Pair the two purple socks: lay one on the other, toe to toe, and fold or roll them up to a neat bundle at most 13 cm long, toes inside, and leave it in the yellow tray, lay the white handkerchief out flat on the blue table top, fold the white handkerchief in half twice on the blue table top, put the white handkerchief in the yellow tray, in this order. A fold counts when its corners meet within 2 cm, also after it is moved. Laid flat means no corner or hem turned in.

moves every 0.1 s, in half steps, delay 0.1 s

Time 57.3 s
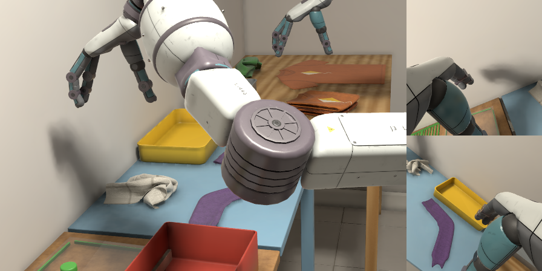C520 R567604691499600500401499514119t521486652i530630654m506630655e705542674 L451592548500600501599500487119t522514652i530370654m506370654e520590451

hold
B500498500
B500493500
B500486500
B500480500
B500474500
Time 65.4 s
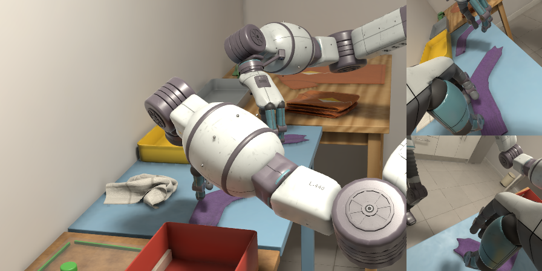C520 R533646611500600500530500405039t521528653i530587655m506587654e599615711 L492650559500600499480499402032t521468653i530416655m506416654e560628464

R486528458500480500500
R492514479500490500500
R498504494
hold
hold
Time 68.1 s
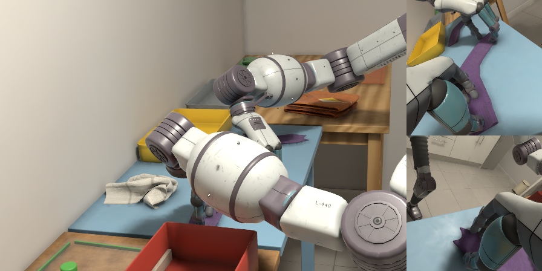C520 R530667606500600499539499408042t521527653i530589655m506589654e597625703 L490667559500600499481499402035t521470654i530414654m506414654e565634465

R498508501 Lt501501500m500498501
hold
hold
L500510500
R500510500m500501501 L500510500500502500500
R500510500502500499500t500502500i500499500m500499500 L500510500502502499500t500498500i500502500m500501500
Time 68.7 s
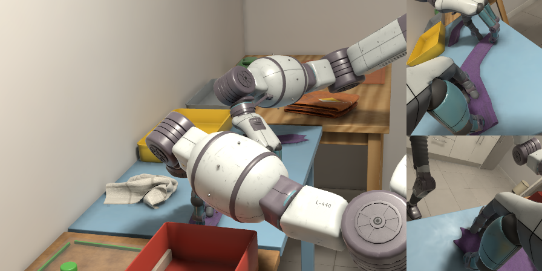C520 R530667606500600499539499408042t522526653i530589655m506589654e597625703 L490667559499600500480500402036t522470654i530414655m506414655e565634465

Rt500505500i500495500m500496500 L499510502t500494500i500505500m500505500
R501508502m500496500 L499510504i500506500
Rt500504500i500495500m500496500 L500510506t500494500i500506500m500505500
R501510502t500504500i500495500m500496500 L500510506t500494500i500506500m500505500
Ri500495500m500496500 L500510506t500494500i500506500m500505500
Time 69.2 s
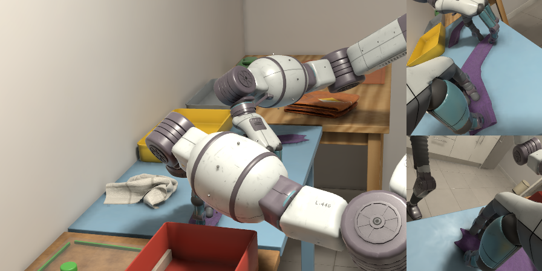C520 R530667606500600500539500408033t521530653i530583655m506584654e597625703 L491667560499600500480500402024t521465654i530421655m506421654e564634466

Rt500504500i500495500m500496500 L500510506t500494500i500506500m500505500
Rt500505500i500495500m500496501 L500510506t500493499i500506500m500505500
Rt500505500i500495500m500496501 L500510506t500493499i500506499m500505500
Rt500506500i500495500m500496500 L500510506t500493499i500507499m500505500
Rt500506500i500495500m500495500 L499510504i500506500m500505500
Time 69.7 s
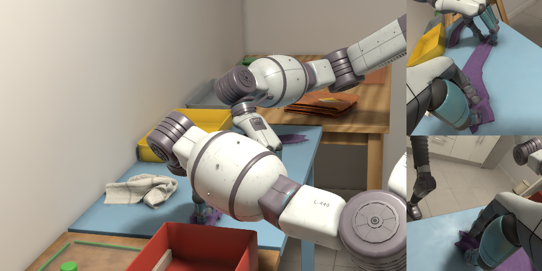C520 R530667606500600500539500408023t521533654i529576655m506577654e597625703 L491667562500600500480500402007t521457653i530430654m506429654e564634467

Rt500507500i500495500m500495500 L499510504t501496500m500505500
R500510500t500508499i500495500m500495500 L499510504t501496500i500505500m500505500
Rt500509499i500494500m500495500 L499510504t500496500i500505499m500505500
Rt501509499i500494500m500495500 L501510504i500505499m500505500
Ri500494500m500495500 L501510504t500499499m500505500
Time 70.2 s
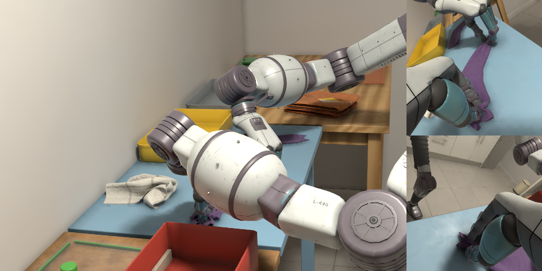C520 R530667606500600500539500408007t521542653i529568655m506570654e597625703 L491667563499600500480500402000t521455654i530436655m506436655e564634468

Rt500505500i500494500m500495500 Lt502484495i499509497m500504498
Rt500505500i500494499m500495500 Lt504471489i498518492m501507495
Rt500505500m500495500 Lt506460483i498524489m501510494
Ri500497499m500495500 L498510501t506461483i500525488m501509495
Rt501514496i500488496m500496498 Li502525488
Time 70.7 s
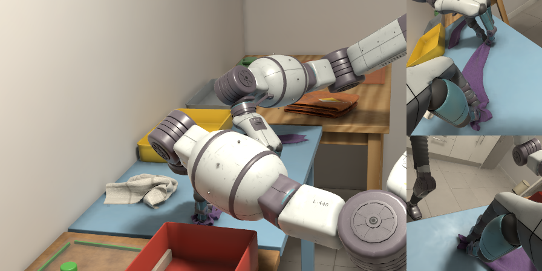C520 R530667606500600500539500408000t521546654i530565655m506563655e597625703 L491667563499600500480500402000t520453653i529437655m506439653e564634468

Rt503528489i499479491m501492495 Li499525488
Rt505539482i498472487m501489493 Lt506462483
hold
hold
R500498500t504537483 L500498500
R501486502 L501484502
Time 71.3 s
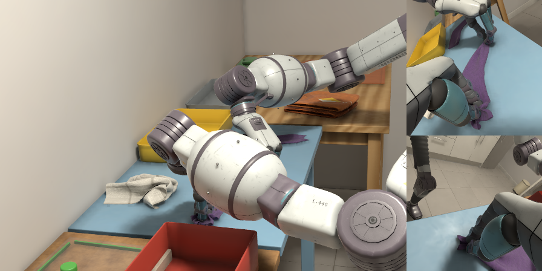C520 R530667606500600500539500408000t522547654i531563655m506561653e597625703 L491667563499600500480500402000t520453653i531438655m506439653e564634468

R502462508 L500460508
R504442515 L503440516
R506426527 L506424529
R511422538 L506418544
R513430552500502500500 L507428560
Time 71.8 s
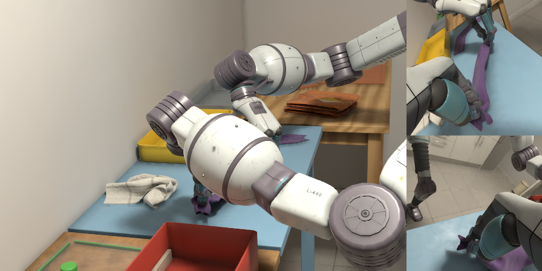C520 R531653610500600500539500408000t522548654i531563655m506560653e597618708 L492652568499600500480500402000t520452653i531438655m506439654e558630471

R514446565499504498500 L510446572499504498500
R518468578499508498500e548466551 L513468588500506500500
R523486587499508498500e562466555 L514484600498508501500
R525496593500508500500 L516494606498510501500
R523500593500510500500 L516498608500510500500
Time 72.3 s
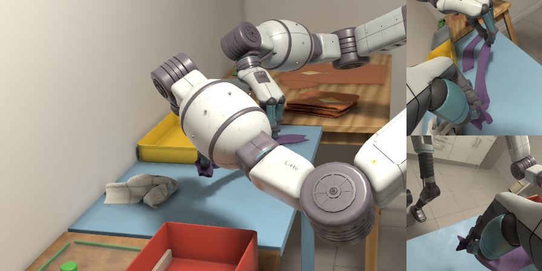C520 R537642633499600500533500406000t522548654i531563655m506560653e611609721 L495642594500600499474499404000t520452653i531438655m506438654e549627489

R523500593499510498500 L516500608500508500500
R523500593499508498500 L516500606500508500500
R523500593500508500500 L514498606501508502500
R525500593502510499500e569454538 L514498606501510502500
R525500595502510499500 L516498608501510502500
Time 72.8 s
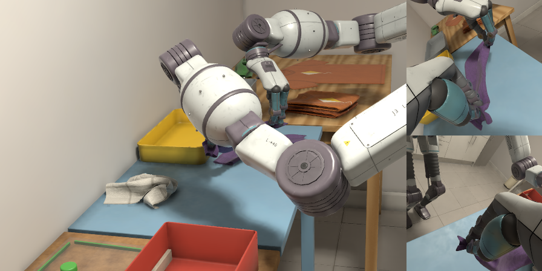C520 R543642656499600499526499403000t522548654i531563655m506560653e631600732 L499641620500600499467499406000t520452653i531438655m506438654e543625514

R523498595500510500500 L516498608501508502500
R523500593499510498500 L516500606501508502500e492474588
R523498593500508500500 L516498606501510502500
R524500591502508499500 L515498604500510500500
R523500587502508499500 L516500599500508500500e491452576
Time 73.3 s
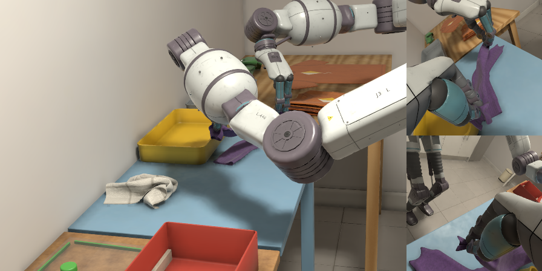C520 R549641682499600499517499401000t522548654i531563655m506560653e648587739 L503641649500600498458498409000t520452653i531438655m506438654e542617540

R519500572500508500500 L513500582501506502500m501510494e483442551
R513500552500506500500 L506498557501504502500e487452535
R507500525 L504498528e494476516
R502500508 Le498494501
hold
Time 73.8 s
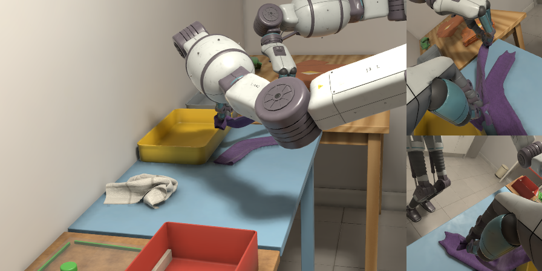C520 R553642696499600499512499401000t522548654i531563655m506560653e654582740 L506641666499600498454498411000t520452653i531438655m507438654e539607549

hold
hold
R500500500
hold
hold
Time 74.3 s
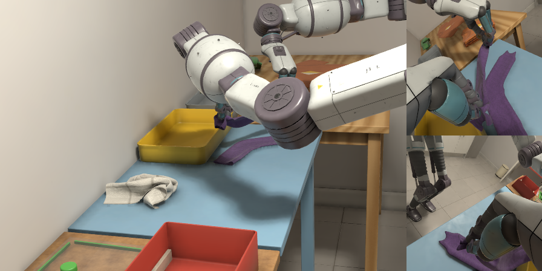C520 R553641696500600499512499401000t522548654i531563655m506560653e654582740 L506641666499600498455498411000t520452653i531438655m507438654e539607548

hold
hold
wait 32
R497512503 L495512504502502499500e496492499
R493526504500502500500 L492526507e493484496
R494540502 L490542503e493486492
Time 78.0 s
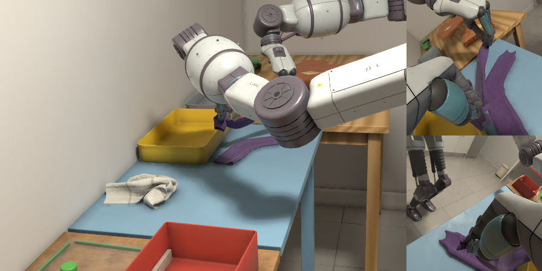C520 R552644697500600499512499401000t522548654i531563655m506560653e653583740 L505643666499600499454499411000t520452653i531438655m507438654e538606548

R501550496 L496550499502500501500e494494485
R509554489 L505554490e490496474
R516552483 L513552482e493506469
R521548477 L518550476e499520467
R522546475 L522548477
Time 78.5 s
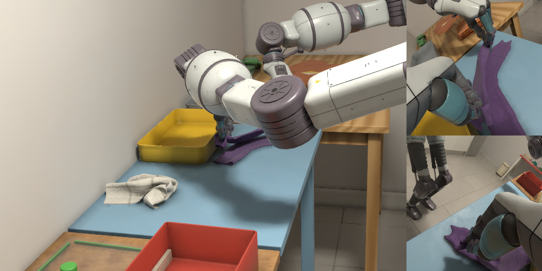C520 R555658693500600499511499401000t522548654i531563655m506560653e654586740 L507658663499600500454499411000t520452653i531438655m507438654e537606541

R519540478 L519542478
R515534481 L516536483
R511528488 L511526487499502498500
R507520494t504536483m500492496 L506520492
Rt502524490i498486494m500500499 L501510496500500500500t504476490i498513494m499502498
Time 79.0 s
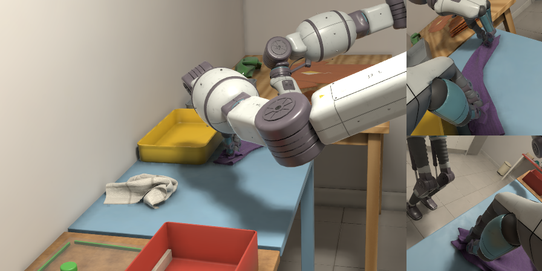C520 R558667689500600499511499401000t522548654i531563655m506560652e656587740 L510666659499600500453500412000t520452653i531438655m507438654e539612536

R502504499t500499497i499507499m500515501 L499502496t502501498i499491500m498486501
Rt499481500i499516499m500521502 L496500495t501519500i499476500m499478501
Rt500478500i500523499m500526502 L496500495t502523500i498477500m500481500
Rt500478501i500525499m500522501 L496500495t501521501i498477499m500485500
Rt501487500i500520499m500518501 L496500495t500509500i499484498
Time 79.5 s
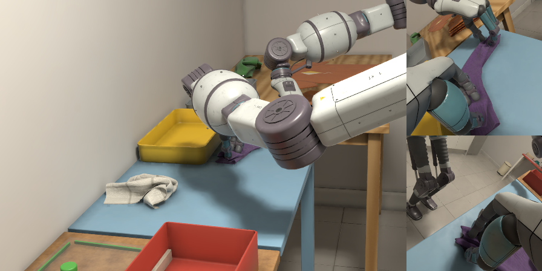C520 R559667689500600499511499401042t521526653i530589654m506588653e656587740 L510666657499600500453499411040t522473653i529411654m506414654e538613535

Rt500498500i500512499m500513501 L496500495t500502501
Rt500502500i500500501 L497500497t500499500
Rt500504500i500494501m500504501 L497500497t500496500i500496501
Ri500492501m500501501 L496502495t500491499i501503501m500502500
Rm500499502 L496502495t501485497i501509500m500504499
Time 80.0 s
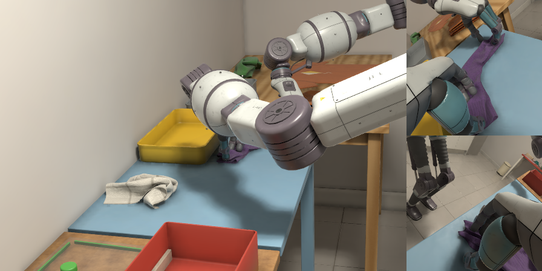C520 R559667689499600499511499401045t522527653i529591654m506595653e656587740 L509666656499600500453499411042t522470653i529403654m506411654e538613534

Ri500497500m500498502 L496500495t501479495i500514499m500506498
Ri500498500m500497502 L496500495t501485496m500505499
Rm500497501 L496500495t500495499i500504500
Rm500496501 L497502497t500504502i500499501
Ri501500500 L497500497t499507503m500501501
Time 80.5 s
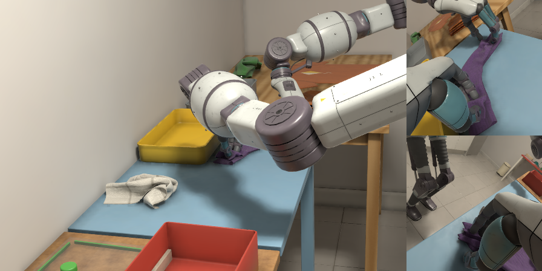C520 R559666688499600499511499401041t522528653i529588654m506591655e656587740 L508666655499600500453499411016t523453650i530415653m506418653e538613533

Rm500497500 Lt499506503i500498501
Ri500501500m500497500 L500500500t499504502
Lt500503501
Rm500498500 Lm500501500
Li500499500
Lt500501500
R499502502 Lt500502500
R494488502 L500482500
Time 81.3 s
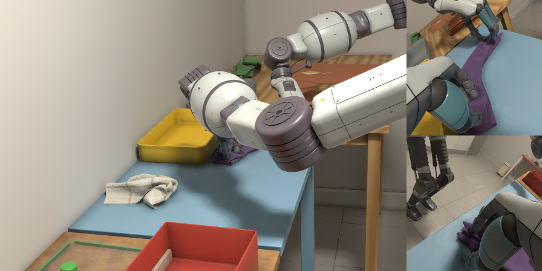C520 R559666689499600499511499401040t522528653i530588654m506588655e656587740 L508666654499600500453499411024t522460652i530413654m506419654e538613533

R488470501 L500458500e488476495
R481456499500506500500 L496438495500496500500m500500501
R476454496500514500500t500499500m500501499 L494430485500492500500t500507501i500503501m500497501
R474466497502524499500 L487440470500484500500t500510501i500500501m500493501
R474484497502530499500 L481460457499476498500t500512501i500496500m500490500
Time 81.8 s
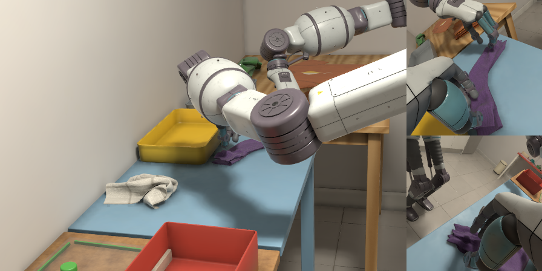C520 R554657688499600499504499400040t522528653i530589654m506588654e655585740 L507652652498600500457499410029t521465653i530414655m506417655e535606527

R474494497500534500500m500501500 L476478445499468498500t500511500i500492500m500490500
R476496496500534500500 L472488439502464499500e498496420
R476498496500534500500 L472492437502464499500e500496419
R476498496500536500500e507482504 L472492437500464500500e503496424
R477500498501536502500 L472492437500464500500e506498427
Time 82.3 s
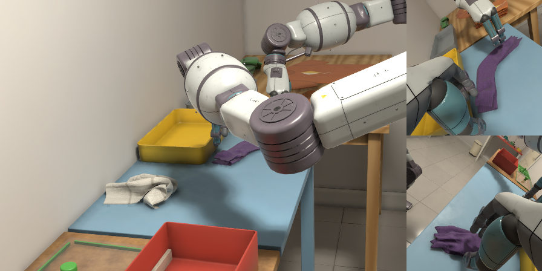C520 R547656688501600500472500404041t522527653i530589654m506589654e657582740 L500647637500600500487500401051t521478653i530406655m506406655e534605507

R475498499501536502500 L472492437500464500500e509496429
R476500496500534500500 L472494437500462500500
R474498497500534500500 L472492437500462500500
R476498496501536502500 L472492437502464499500
R476498496502536501500 L472492437500464500500
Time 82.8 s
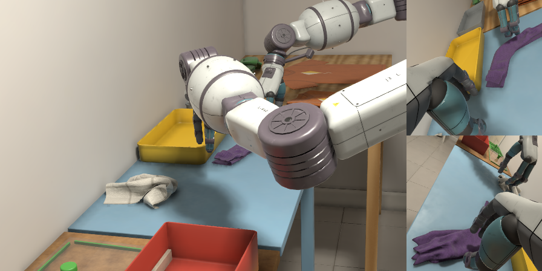C520 R540655687501600500439500421041t522527653i530589654m506589654e658580741 L492645618500600500526500403051t521478653i530406655m506406655e537605489

R476498496502536501500 L471492436500464500500
R474496497501534502500 L472492437500464500500e514490448
R477498498500534500500 L472494437500464500500
R477498498500534500500 L470490438501462502500
R480500497502528501500 L472492437500462500500
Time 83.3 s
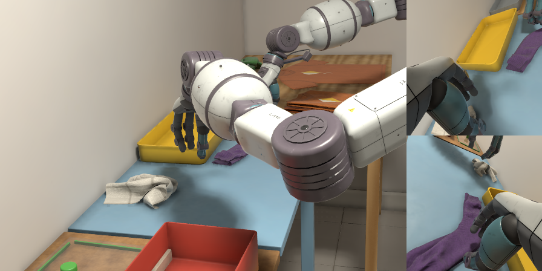C520 R534655687501600500418501443041t522527653i530589654m506589654e657581741 L485643602500600501555501416051t521478653i530406655m506406655e542603475

R485498498502520501500 L472492437498464501500
R492500500500512500500 L472492437498464501500
R498500501 L473492437500464500500e513492465
L472492439500464500500e511490468
L472492437498464501500
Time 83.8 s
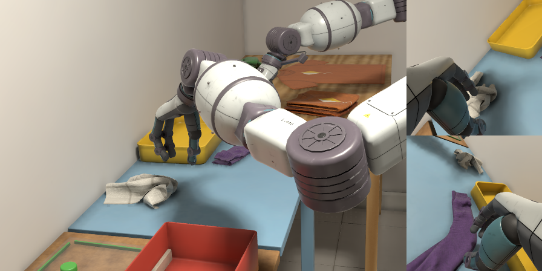C520 R531655686501600500411501454041t522527653i530589654m506589654e657582741 L477640585500600501580501440051t521478653i530406655m506406655e546602465

L472492439498464501500
L473492441500464500500
L477494450500470500500
L483496461498478501500
L490496480498488501500
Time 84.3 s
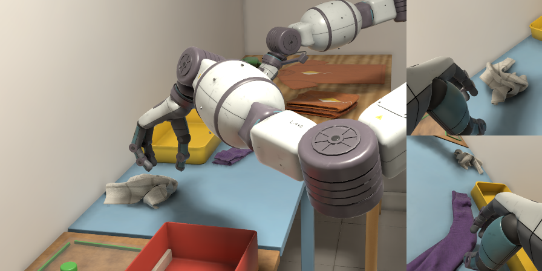C520 R531654686501600500411501454041t522527653i530589654m506589654e657582741 L470638569500600501595500470051t521478653i530406655m506406655e548602460

L496498495
L500500500
hold
R500502500t500498500i500502500m500502500
R499512498500502500500
R501526496500506500500
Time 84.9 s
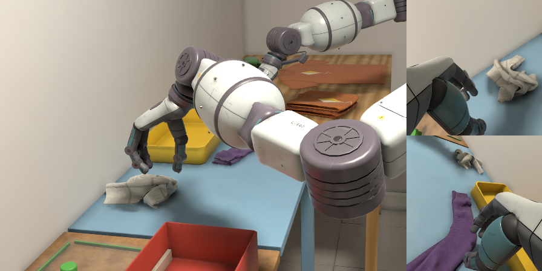C520 R531655686501600500411501454043t521526653i530590654m506590654e657582741 L469638568500600501596500471051t521478653i530406655m506406655e548602460

R502540493500508500500
R504548491500510500500
R504546491500510500500
R502538491501508502500
R501526496
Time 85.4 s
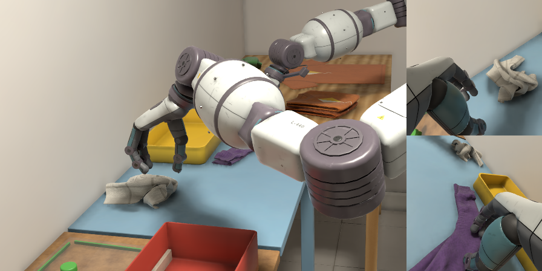C520 R532666684501600500408501461045t521525653i530590654m506590654e656587740 L469638568500600501596500471051t521478653i530406655m506406655e548602460

R503520497m500501501
R502520499501500498500t500500501i500502501
Ri501503501m500502501
Rt501500501m500502501
Ri501504501
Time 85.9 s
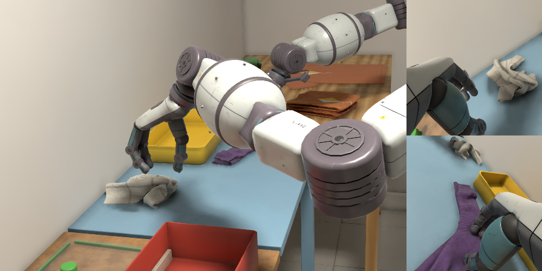C520 R531666684500600501407500463044t521525653i530589654m506589654e656587740 L469638568500600501596500471051t521478653i530406655m506406655e548602460

Rt501502500i500502501m500501501
R502516499t501505500i500497501m500497501
R503514497t501506500m500496501
R503512497i500495500m500496500
R504512499t500506500i500494500m500495500
Rt500505500i500494500m500495500
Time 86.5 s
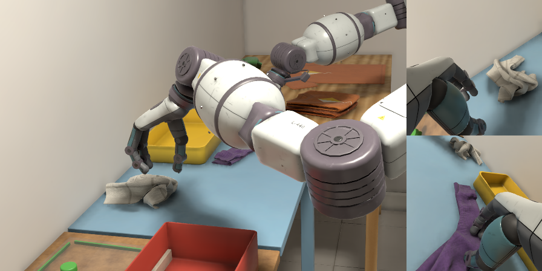C520 R531666683500600501407500463033t521531654i529584655m506584654e656587740 L469638568500600501596500471051t521478653i530406655m506406655e548602460

R502510501t500505500i501494500m500495500
Rt500506499i501493499m500495500
Ri500493499m500495500
Rt500505500i500494500m500496500
Rm500496500
